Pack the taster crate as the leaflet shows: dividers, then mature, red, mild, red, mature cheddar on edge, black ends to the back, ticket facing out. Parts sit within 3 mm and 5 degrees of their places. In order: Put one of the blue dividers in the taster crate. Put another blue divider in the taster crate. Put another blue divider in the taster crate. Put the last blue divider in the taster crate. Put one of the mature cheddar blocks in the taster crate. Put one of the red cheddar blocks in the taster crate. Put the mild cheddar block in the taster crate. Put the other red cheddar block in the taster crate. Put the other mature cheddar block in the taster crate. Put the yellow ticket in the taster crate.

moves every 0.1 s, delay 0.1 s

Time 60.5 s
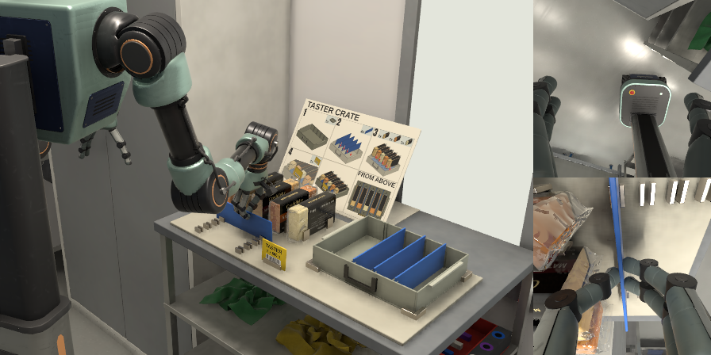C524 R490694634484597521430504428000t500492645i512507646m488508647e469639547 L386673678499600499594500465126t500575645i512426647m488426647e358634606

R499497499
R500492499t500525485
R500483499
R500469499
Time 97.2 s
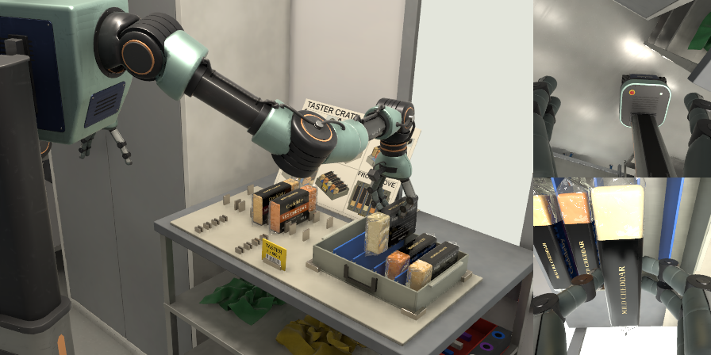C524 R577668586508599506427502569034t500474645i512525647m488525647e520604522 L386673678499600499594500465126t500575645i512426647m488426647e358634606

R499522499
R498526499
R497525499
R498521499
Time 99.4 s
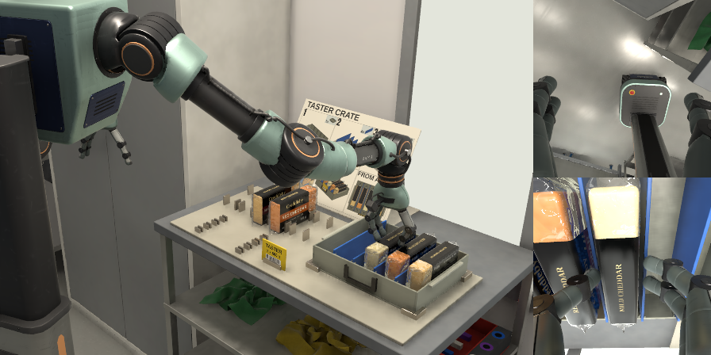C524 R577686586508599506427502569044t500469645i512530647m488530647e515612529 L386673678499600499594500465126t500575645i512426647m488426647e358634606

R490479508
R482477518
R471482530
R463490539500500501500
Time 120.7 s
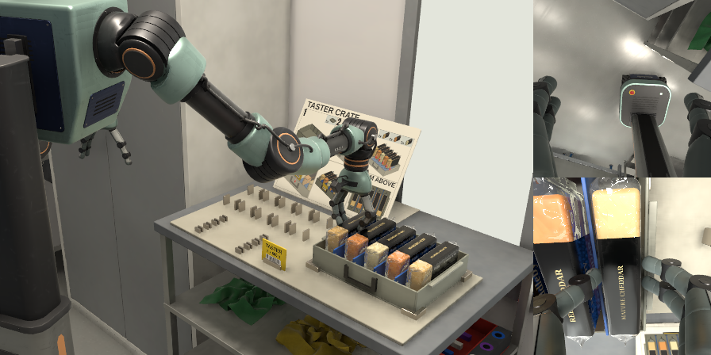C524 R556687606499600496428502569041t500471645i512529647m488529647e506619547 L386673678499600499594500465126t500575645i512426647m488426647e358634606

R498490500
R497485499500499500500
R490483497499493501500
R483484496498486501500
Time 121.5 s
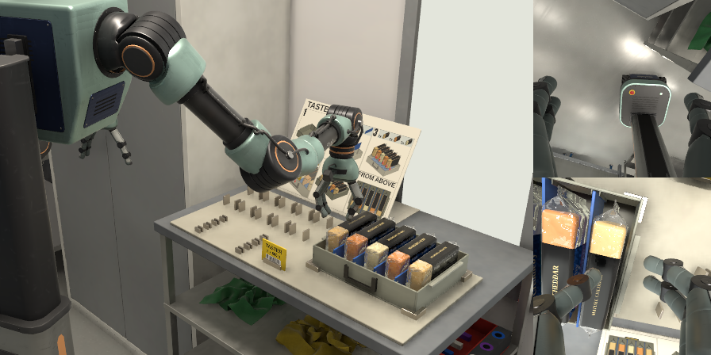C524 R545679604498600492408502540044t500469646i512530647m488530647e504623540 L386673678499600499594500465126t500575645i512426647m488426647e358634606

R449502490493458501500
R450502490494459500500
R451503490494459500500t500499500
R454505490494461499500
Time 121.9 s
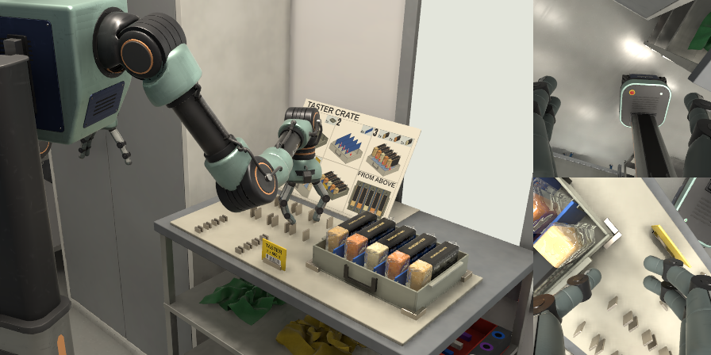C524 R526680600504599484401502485044t500469646i512530647m488530647e491632535 L386673678499600499594500465126t500575645i512426647m488426647e358634606

R461507491495467498500
R468509493496473498500
R480510495497483499500
R490509497499491499500
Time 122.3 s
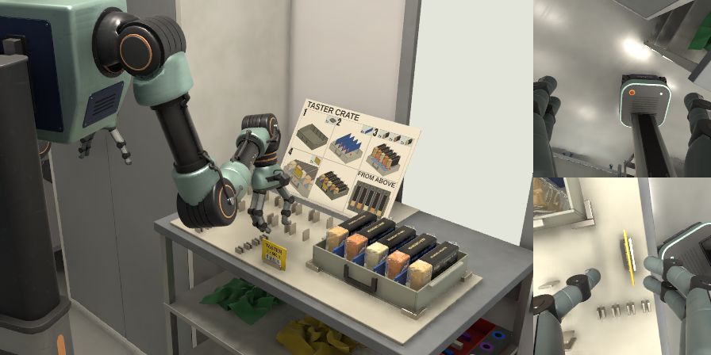C524 R507683596517597482426500433044t500469646i512530647m488530647e472640532 L386673678499600499594500465126t500575645i512426647m488426647e358634606

R496506499
R499502499500499500500
hold
hold
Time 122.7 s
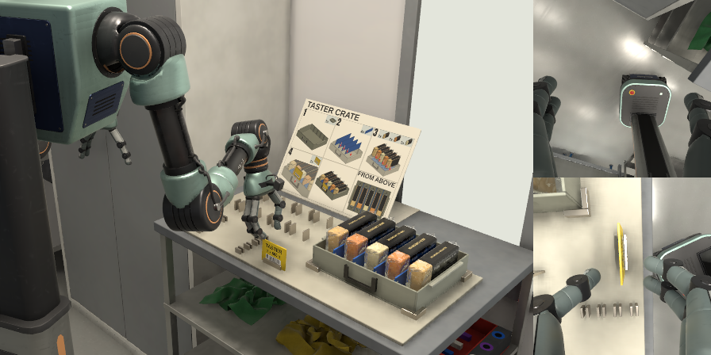C524 R504686595519597482431500427044t500469646i512530647m488530647e468641531 L386673678499600499594500465126t500575645i512426647m488426647e358634606

hold
hold
R500499500
R501500500
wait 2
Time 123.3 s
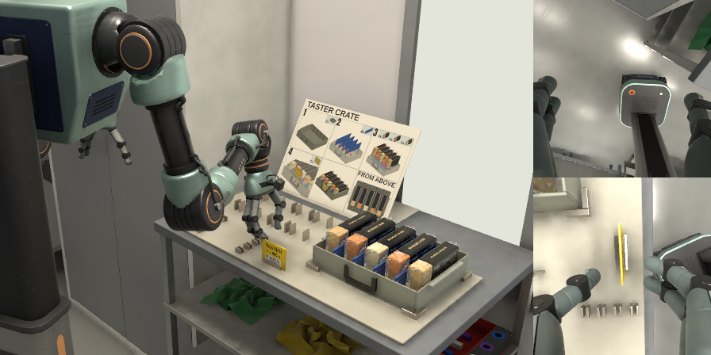C524 R504686596519597482431500427044t500469646i512530647m488530647e468641531 L386673678499600499594500465126t500575645i512426647m488426647e358634606

hold
R499504499t500508500i500491500m500491500
R499509499t500512500i500487500m500487500
R499515499t500512500i500487500m500487500
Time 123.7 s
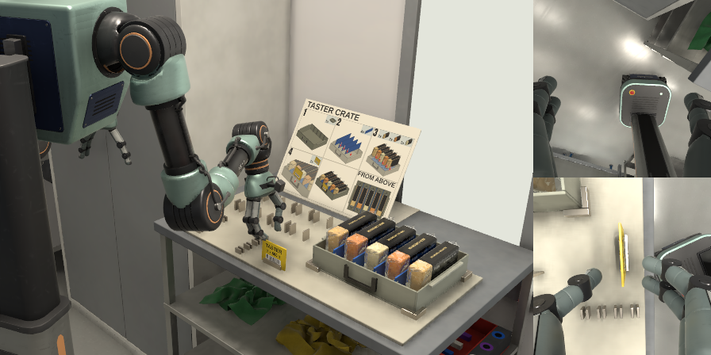C524 R504688595519597482431500427037t500472646i512526647m488526647e468641531 L386673678499600499594500465126t500575645i512426647m488426647e358634606

R499518500t500503499i500498499m500498499
R499516499t500508498i500493498m500493498
R499510499t500503500i500496500m500496500
Rt500503501
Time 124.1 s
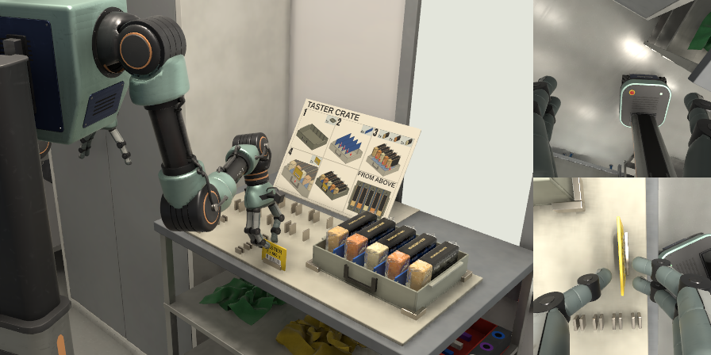C524 R504695596519597482431500427017t500482644i512517646m488517646e466641531 L386673678499600499594500465126t500575645i512426647m488426647e358634606

Rt500503499i500498499m500498499
Rt500514494i500489496m500489496
Rt500503499i500497499m500497499
Rt500498502i500500501m500500501
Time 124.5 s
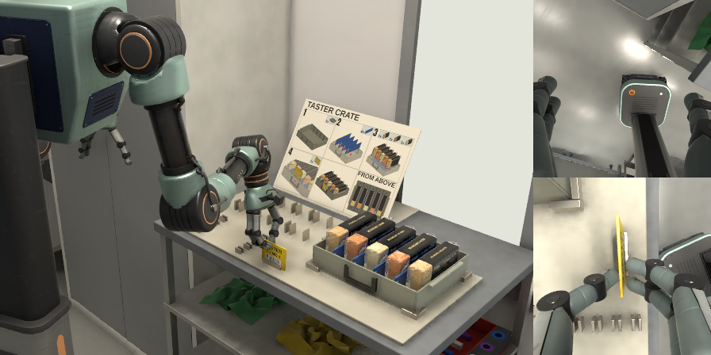C524 R504696596519597482431500427002t500491642i512510644m488510644e466641531 L386673678499600499594500465126t500575645i512426647m488426647e358634606

Rt500497502i500502501m500502501
Rt500510496i500493497m500493497
Rt500521489i500484493m500484493
Rt500501502i500499502m500499502
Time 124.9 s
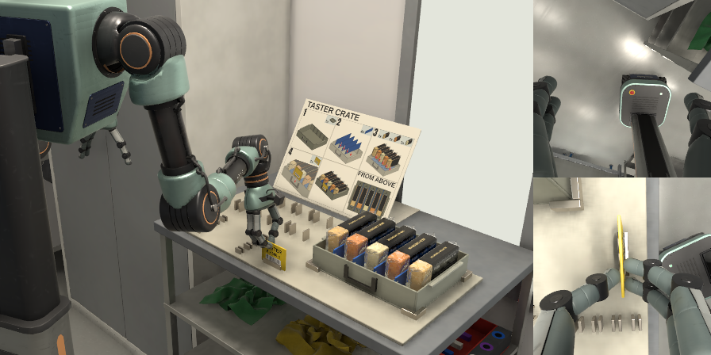C524 R504696596519597482431500427000t500492643i512508644m488508644e466641531 L386673678499600499594500465126t500575645i512426647m488426647e358634606

Rt500501500i500499500m500499500
Rt500511494i500491496m500491496
R500500499t500521487i500483491m500483491
hold
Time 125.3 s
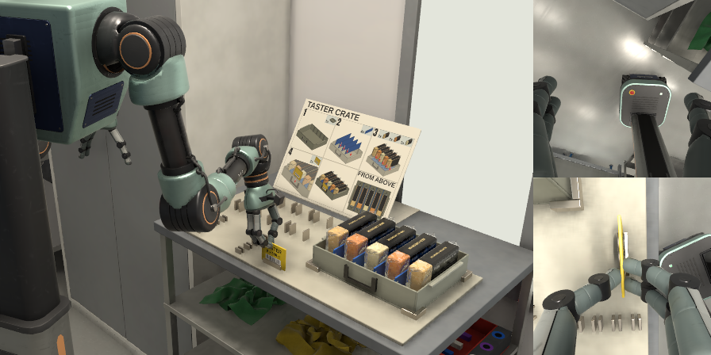C524 R504696596519597482431500427000t500493643i512508645m488508645e466641531 L386673678499600499594500465126t500575645i512426647m488426647e358634606

Rt500520489i500483492m500483492
R499498500
R500492500
R501483499
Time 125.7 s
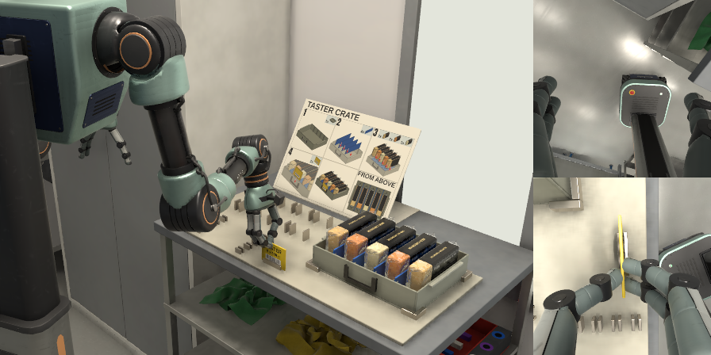C524 R504695596519597482431500427000t500493643i512508645m488508645e466641531 L386673678499600499594500465126t500575645i512426647m488426647e358634606

R506469496
R513460491500500501500
R528464482500500502500
R543473474500501502500
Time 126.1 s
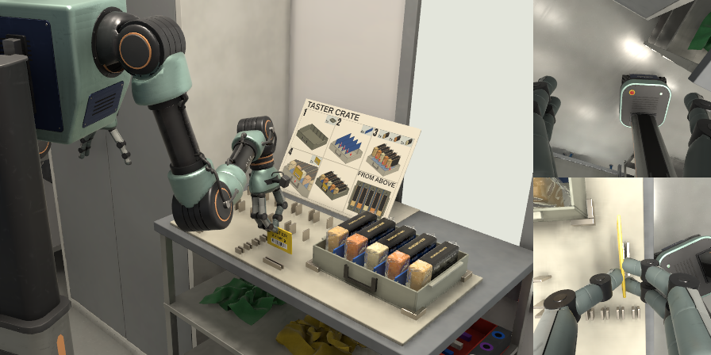C524 R509682593518597483431500427000t500493643i512508645m488508645e473640529 L386673678499600499594500465126t500575645i512426647m488426647e358634606

R551483470500501503500
R555489468500501503500
R555492467501501503500
R552494469501500503500
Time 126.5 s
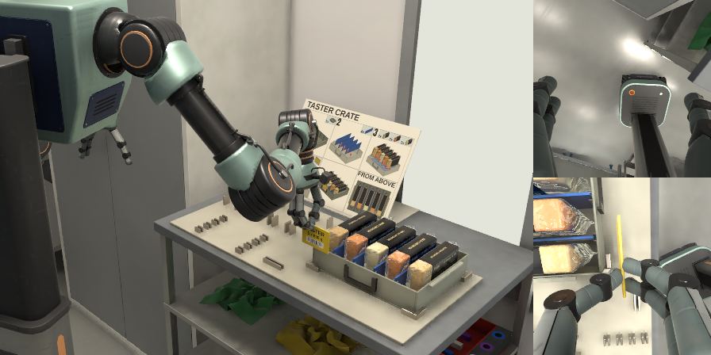C524 R531675580515597482431497428000t500493643i512508645m488508645e501623515 L386673678499600499594500465126t500575645i512426647m488426647e358634606

R549497471500500503500
R542501475500500502500
R529505483501500501500
R516508490
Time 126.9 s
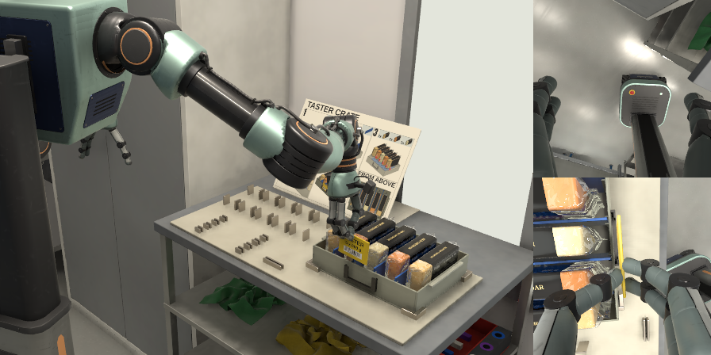C524 R552676569511598483431495428000t500493643i512508645m488508645e517602507 L386673678499600499594500465126t500575645i512426647m488426647e358634606

R505506495500500500500
R500501498
hold
hold
hold
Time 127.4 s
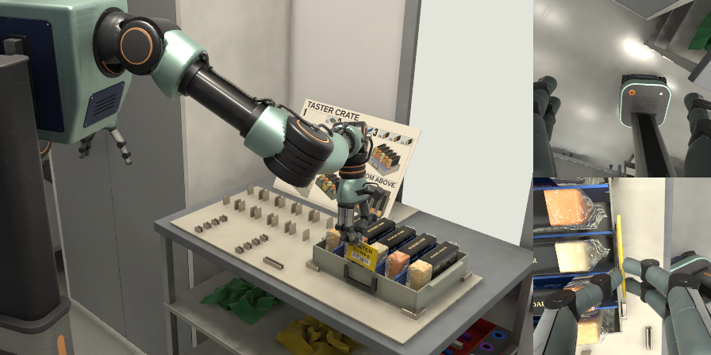C524 R554678568510598483431495428000t500494643i512508645m488508645e517602507 L386673678499600499594500465126t500575645i512426647m488426647e358634606

hold
R500503499500500502500
R501507500500501504500
R502505501502501504500
R503501500503500503500
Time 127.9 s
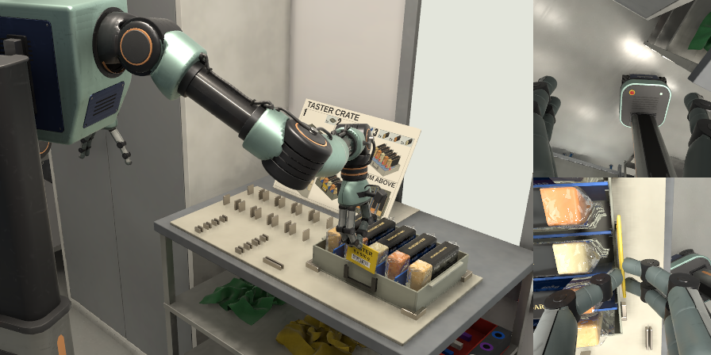C524 R555680568507598483430493429000t500494643i512508645m488508645e516604508 L386673678499600499594500465126t500575645i512426647m488426647e358634606

R502500499
R499503499
R499503499500500500500
R500502498
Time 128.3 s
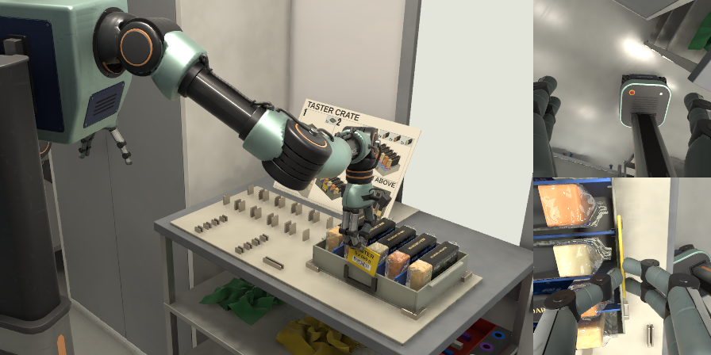C524 R556681568504599485431492428000t500494643i512508645m488508645e516604508 L386673678499600499594500465126t500575645i512426647m488426647e358634606

R500501498
R499501498498500498500
R498502500496500496500
R496502502495500494500
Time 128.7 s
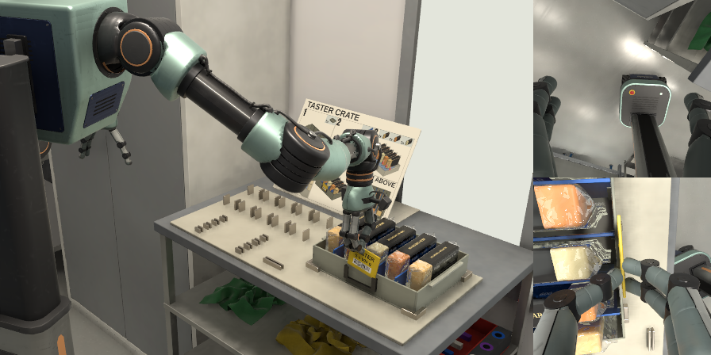C524 R556682567505599484431492428000t500494643i512508645m488508645e515606509 L386673678499600499594500465126t500575645i512426647m488426647e358634606

R495503503495500494500t500519489i500482491m500483491
R495504503495500495500
R496506502497500496500
R497508500
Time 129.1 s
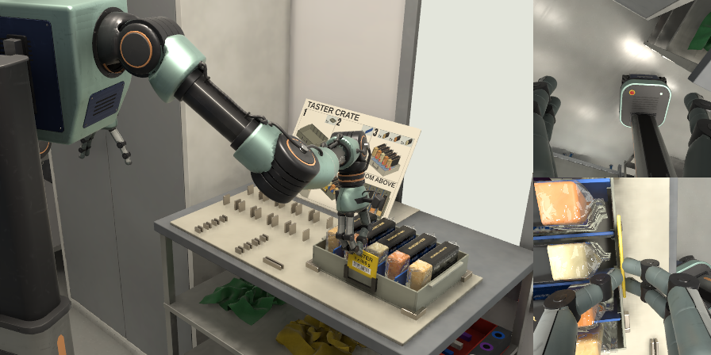C524 R555684568511597478430492429000t500493643i512507645m488508645e511613513 L386673678499600499594500465126t500575645i512426647m488426647e358634606

R498510499
R499510499
R498508500
R499504500
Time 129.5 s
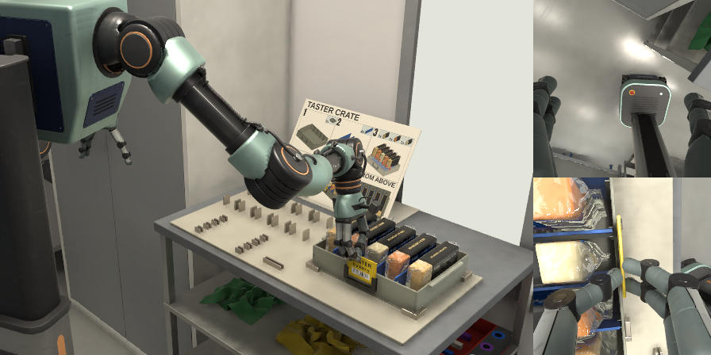C524 R555688569514596476430492429000t500493643i512507645m488508645e508617515 L386673678499600499594500465126t500575645i512426647m488426647e358634606

hold
R499500499
hold
hold
R499499499t500510495i500491496m500491496
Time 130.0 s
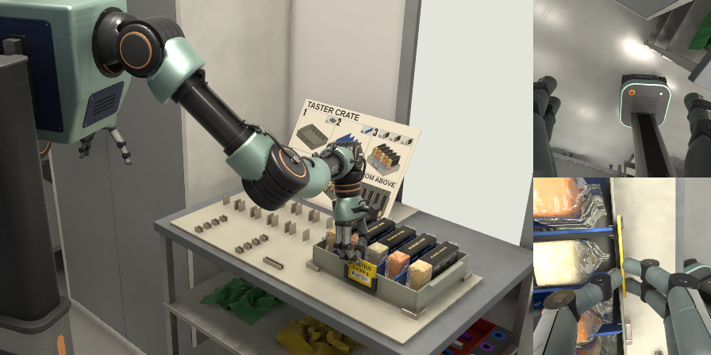C524 R555690569514596476430492429000t500494643i512507645m488508645e508617515 L386673678499600499594500465126t500575645i512426647m488426647e358634606

R499498499t500501500i500499500m500499500
R498498499t500499500i500501500m500501500
R498497499t500497500i500502500m500502500
R498491498t500497499i500503499m500503499
R497482497t500491500i500509500m500509500
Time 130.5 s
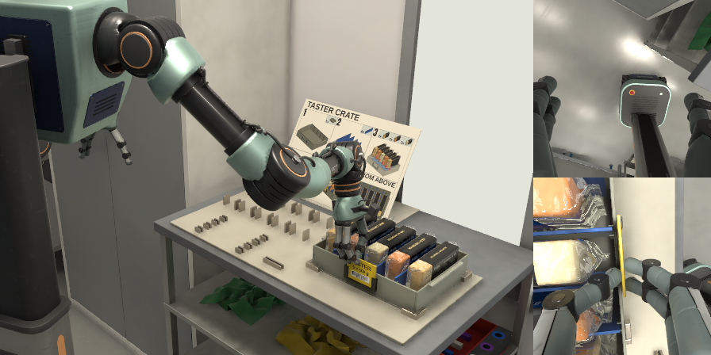C524 R554690569514596476430492429001t500491644i512509646m488510645e508617515 L386673678499600499594500465126t500575645i512426647m488426647e358634606

R494468497t500482502i500518501m500517501
R489457496500500499500t500479502i500520501m500520501
R477453498498499496500i500515501m500515501
R464454500497499493500t500491500
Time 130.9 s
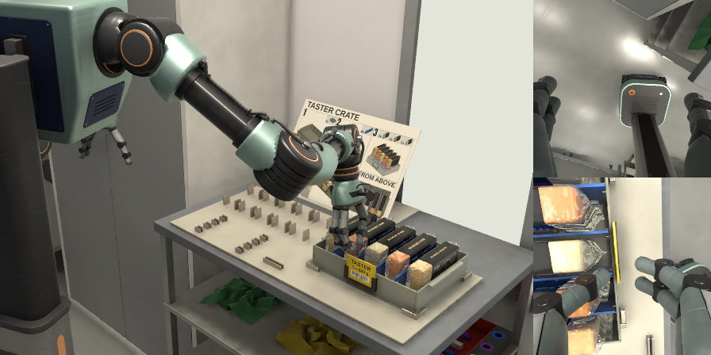C524 R552678568515596476430493429032t500475645i512524646m488524646e514607509 L386673678499600499594500465126t500575645i512426647m488426647e358634606

R459460502497499492500t500496500
R461468502497499492500i500502500m500502500
R470478502498499494500
R482487501498500496500
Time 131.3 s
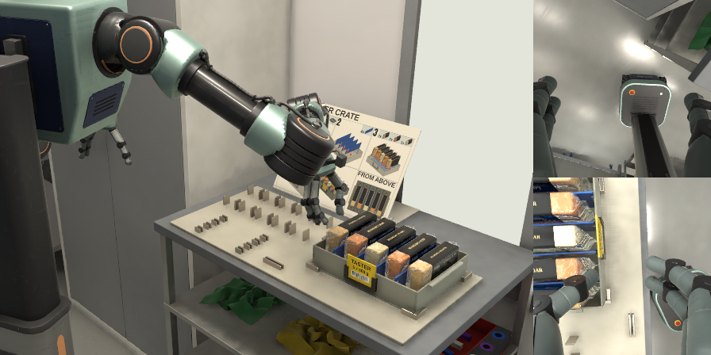C524 R537661569527592473431499428049t500466645i512532647m488532646e517601505 L386673678499600499594500465126t500575645i512426647m488426647e358634606

R492494499
R497497499500500500500
hold
hold
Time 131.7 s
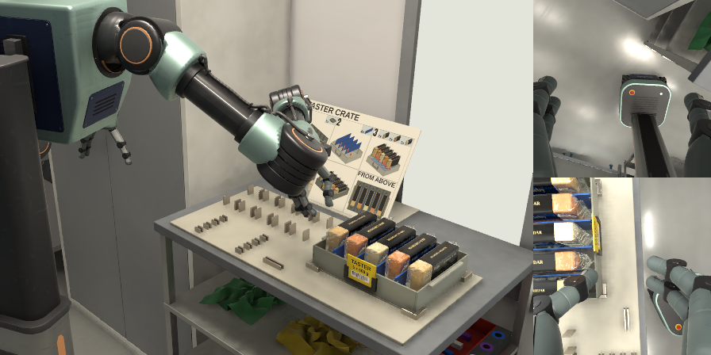C524 R532657569530591471431500427050t500466645i512533647m488533646e515605506 L386673678499600499594500465126t500575645i512426647m488426647e358634606

hold
hold
hold
hold
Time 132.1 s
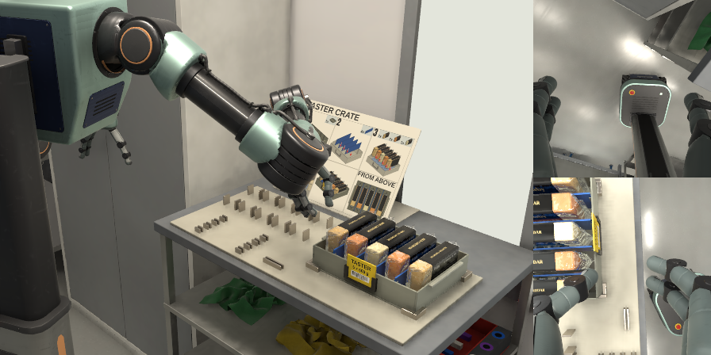C524 R532657569530591472431500427050t500466645i512533647m488533646e515605506 L386673678499600499594500465126t500575645i512426647m488426647e358634606

hold
hold
hold
hold
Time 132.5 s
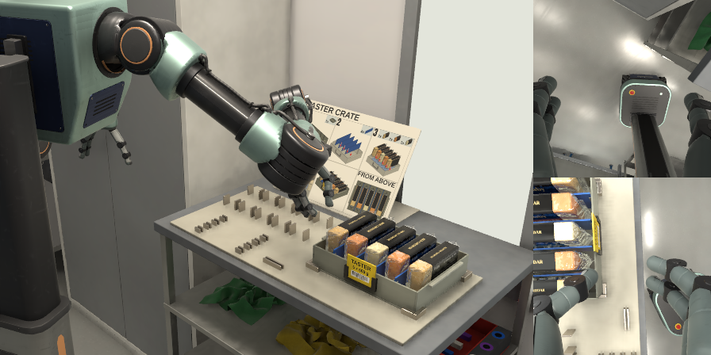C524 R532657569530591472431500427050t500466645i512533647m488533646e515605506 L386673678499600499594500465126t500575645i512426647m488426647e358634606

done
